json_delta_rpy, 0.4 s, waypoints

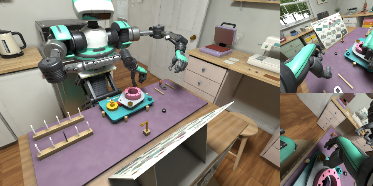R 401 87 103, 0 -1 -100, -16 99 -1, 43, tips 6 19 123, 24 77 125, 6 77 125, -10 40 66, -22 39 60. L 520 253 178, 1 -47 -88, -88 41 -23, 30, tips 15 -16 107, 16 -78 108, 6 -43 74, -10 -40 66, -21 -39 60. Base. Camera 1005 -380 558, -64 52 -57, 61 79 4

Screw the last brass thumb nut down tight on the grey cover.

{"right": {"position": {"x": 2.8, "y": -16.2, "z": 6.5}, "rotation": {"roll": 0.0, "pitch": 0.2, "yaw": -0.1}, "grip": 0.48, "thumb": {"thumb_x": 8.4, "thumb_y": -2.8, "thumb_z": 0.5}, "index": {"index_x": 0.0, "index_y": 0.1, "index_z": 0.0}, "ring": {"ring_x": -0.1, "ring_y": 0.0, "ring_z": -0.5}, "little": {"little_x": 0.2, "little_y": 0.0, "little_z": 0.1}}, "left": {"position": {"x": -0.3, "y": -1.1, "z": 0.6}, "rotation": {"roll": 0.1, "pitch": 0.0, "yaw": 0.0}, "grip": 0.31, "thumb": {"thumb_x": 0.0, "thumb_y": 0.1, "thumb_z": 0.1}, "index": {"index_x": 0.0, "index_y": 0.4, "index_z": 0.0}, "middle": {"middle_x": 0.0, "middle_y": 0.0, "middle_z": 0.1}, "ring": {"ring_x": 0.0, "ring_y": 0.0, "ring_z": -0.6}, "little": {"little_x": 0.2, "little_y": 0.0, "little_z": 0.1}}, "base": {"forward": -0.3, "left": -0.4, "turn_left": 0.0}}
